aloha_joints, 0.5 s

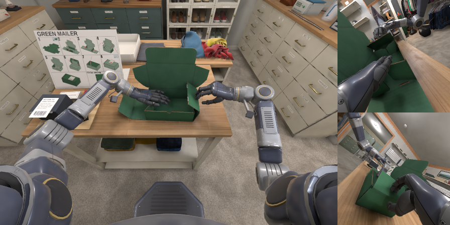R joints 51 38 -44 80 103 -84 -74, 504 -154 93, 20 65 -74, 16 72 68, 31, tips 15 24 124, 24 69 125, 7 71 125, -10 40 66, -21 39 59. L joints 37 61 -74 61 111 -78 -71, 513 95 5, -16 -29 -95, -6 96 -28, 27, tips 49 -106 74, 27 -143 97, 4 -153 102, -18 -145 97, -41 -130 73. Torso joints 510. Base. Head 0 54. Camera 103 -2 542, 59 0 -81, 0 -100 0
[0.644, 1.071, -1.288, 1.056, 1.939, -1.370, -1.244, 0.29, 0.049, -0.106, 0.074, 0.027, -0.143, 0.097, 0.004, -0.153, 0.102, -0.018, -0.145, 0.097, -0.041, -0.130, 0.073, 0.896, 0.656, -0.767, 1.395, 1.805, -1.465, -1.288, 0.32, 0.015, 0.024, 0.124, 0.024, 0.069, 0.125, 0.007, 0.071, 0.125, -0.010, 0.040, 0.066, -0.021, 0.039, 0.059, 0.510, 0.000, 0.000, 0.000, 0.001, 0.944]

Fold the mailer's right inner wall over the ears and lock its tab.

[0.629, 1.054, -1.298, 1.012, 1.939, -1.388, -1.265, 0.31, 0.053, -0.103, 0.076, 0.026, -0.144, 0.097, 0.004, -0.153, 0.102, -0.018, -0.144, 0.098, -0.041, -0.126, 0.079, 0.841, 0.643, -0.820, 1.464, 1.724, -1.353, -1.310, 0.34, 0.015, 0.024, 0.124, 0.023, 0.072, 0.125, 0.007, 0.071, 0.125, -0.010, 0.040, 0.066, -0.022, 0.039, 0.059, 0.509, 0.000, 0.000, 0.000, -0.001, 0.943]
